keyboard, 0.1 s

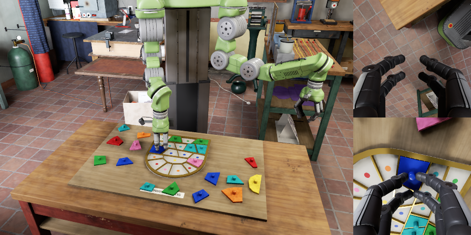R -72 675 951, 0 100 0, 0 0 100, 11, tips 18 -13 147, 18 14 147, -18 9 144, -18 -6 144. L 591 609 1081, -1 100 0, -72 0 70, 26, tips 18 21 147, 18 -21 147, -18 -21 147, -18 21 147. Base. Camera 716, -1 49 87, 100 1 0

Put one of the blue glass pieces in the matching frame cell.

R> r1 z3 thumb 0 -1 0 middle 0 2 0 ring 0 -2 0
